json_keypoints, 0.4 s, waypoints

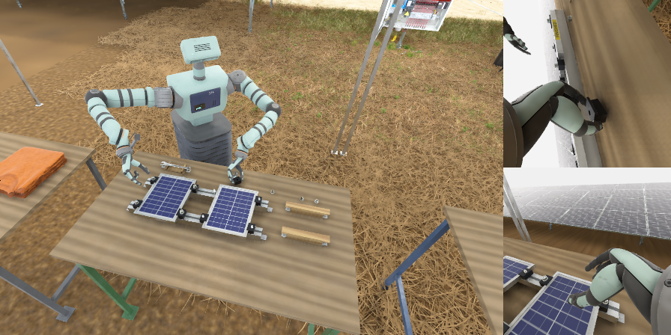R 517 -472 190, 49 50 -71, 71 -70 0, 35, tips 13 7 105, 13 71 105, 5 36 62. L 597 -68 25, 69 -8 -72, 10 99 -1, 19, tips 13 -17 104, 13 -59 105, 5 -37 58. Base. Camera 1361 -487 966, -60 39 -70, 53 85 3
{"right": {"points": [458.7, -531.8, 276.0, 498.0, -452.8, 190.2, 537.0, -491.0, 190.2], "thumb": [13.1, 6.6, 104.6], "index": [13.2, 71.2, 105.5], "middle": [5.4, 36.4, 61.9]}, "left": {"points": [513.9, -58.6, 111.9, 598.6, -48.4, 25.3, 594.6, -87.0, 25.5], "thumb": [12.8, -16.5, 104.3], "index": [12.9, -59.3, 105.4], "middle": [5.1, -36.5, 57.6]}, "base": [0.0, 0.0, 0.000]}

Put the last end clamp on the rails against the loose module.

{"right": {"points": [458.9, -530.8, 276.3, 498.1, -451.8, 190.4, 537.2, -490.2, 190.4], "index": [13.2, 71.6, 105.5], "middle": [5.4, 36.7, 62.0]}, "left": {"points": [514.4, -59.8, 167.8, 598.0, -56.0, 80.9, 595.6, -80.1, 81.0], "thumb": [14.1, -36.2, 99.5], "index": [15.4, -41.2, 99.6], "middle": [5.1, -36.6, 55.0]}, "base": [0.2, -0.1, 0.000]}
